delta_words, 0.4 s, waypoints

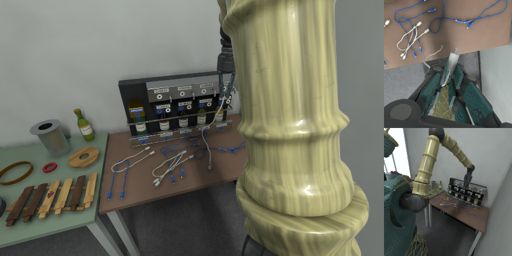R 140 316 674, -1 99 -11, 97 -1 -22, 14. Base. Head -42 37. Camera 762, 0 60 80, 100 0 0

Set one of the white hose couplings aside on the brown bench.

R right 67 down 153 tipaway 5 cw 20 tipright 1 close 13 B500500500 E501500
